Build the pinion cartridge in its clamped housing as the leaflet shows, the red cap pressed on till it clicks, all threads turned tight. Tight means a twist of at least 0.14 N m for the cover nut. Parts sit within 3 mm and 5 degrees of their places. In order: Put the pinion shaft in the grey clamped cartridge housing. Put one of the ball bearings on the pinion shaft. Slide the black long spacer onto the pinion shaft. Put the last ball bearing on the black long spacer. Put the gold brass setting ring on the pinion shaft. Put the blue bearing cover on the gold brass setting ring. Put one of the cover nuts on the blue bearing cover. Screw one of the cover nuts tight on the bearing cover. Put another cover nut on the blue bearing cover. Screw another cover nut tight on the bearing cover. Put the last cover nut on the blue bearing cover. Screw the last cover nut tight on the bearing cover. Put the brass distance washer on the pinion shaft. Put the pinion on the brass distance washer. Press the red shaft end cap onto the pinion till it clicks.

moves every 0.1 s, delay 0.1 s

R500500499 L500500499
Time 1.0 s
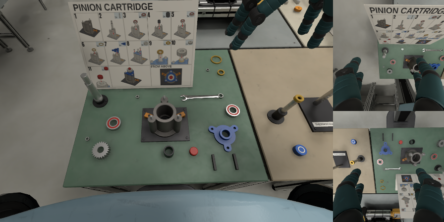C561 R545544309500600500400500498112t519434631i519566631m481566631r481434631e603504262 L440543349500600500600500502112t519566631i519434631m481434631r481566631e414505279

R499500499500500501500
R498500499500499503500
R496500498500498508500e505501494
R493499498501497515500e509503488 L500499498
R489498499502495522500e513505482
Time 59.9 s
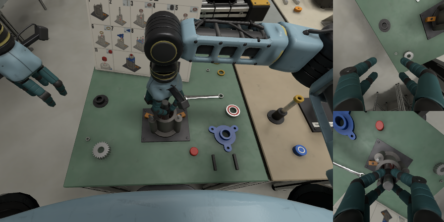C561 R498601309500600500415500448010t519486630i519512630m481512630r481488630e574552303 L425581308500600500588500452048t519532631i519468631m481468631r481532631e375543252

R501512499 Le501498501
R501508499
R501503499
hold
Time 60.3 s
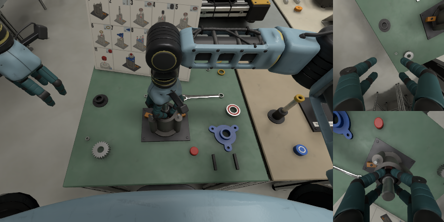C561 R498606309500600500415500448010t519486630i519512630m481512630r481488630e575552303 L425581308500600500588500452048t519532631i519468631m481468631r481532631e375543252

hold
hold
Rt500504499i501493497m501492497r501508497
Rt500501500i500497499m500497499r500503499
Rt500499500i500501500m500501500r500499500
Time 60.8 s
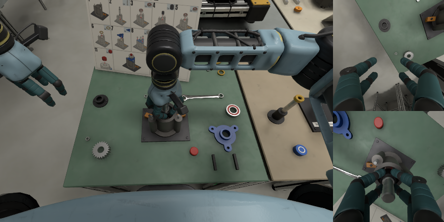C561 R498607309500600500415500448010t519486630i519512630m481512630r481488630e575553303 L425581308500600500588500452048t519532631i519468631m481468631r481532631e375543252

Rt500497500i500503500m500503500r500497500
Rt500495500i500505500m500505500r500495500
Rt500496500
Rt500498500i500504500m500504500r500496500
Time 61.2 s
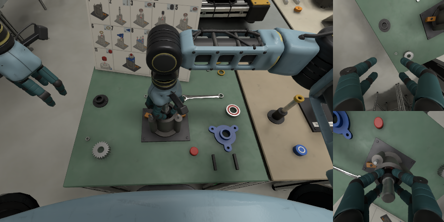C561 R498607309500600500415500448015t519484630i519515631m481514631r481485631e575553303 L425581308500600500588500452048t519532631i519468631m481468631r481532631e375543252

Rt500499500i500503500m500504500r500497500
Ri500503500
Rt500498500r500498500
hold
Rt500499500
Rt500500501
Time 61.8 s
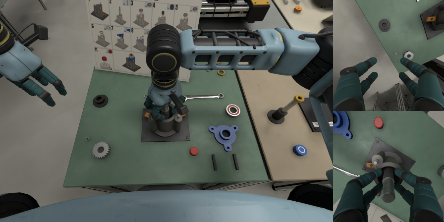C561 R498607309500600500415500448025t519479631i519521631m481521631r481479631e575553303 L425581308500600500588500452048t519532631i519468631m481468631r481532631e375543252

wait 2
R501489499t500487500i500513500m500513500r500487500
R501476499t500486500i500514500m500515500r500486500
R502458499
R504448500
R514454502500501500500
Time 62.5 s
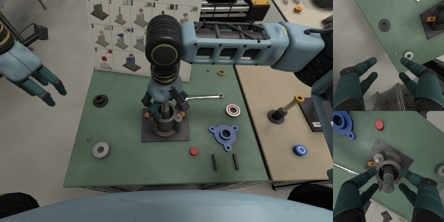C561 R499601309500600500415500448049t519467631i519532631m481533631r481468631e575550303 L425581308500600500588500452048t519532631i519468631m481468631r481532631e375543252

R526469505
R541495508500502500500
R554516511500503500500
R562531512500504500500
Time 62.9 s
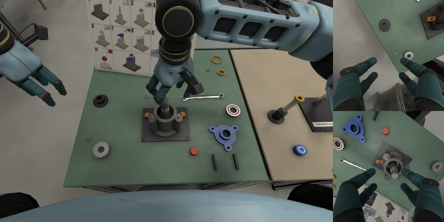C561 R505589311500600500414500449053t519466631i519534631m481535631r481466631e581546301 L425581308500600500588500452048t519532631i519468631m481468631r481532631e375543252

R566537513500504499500
R567539513500504499500
R567540513500504499500
R568540513500504499500
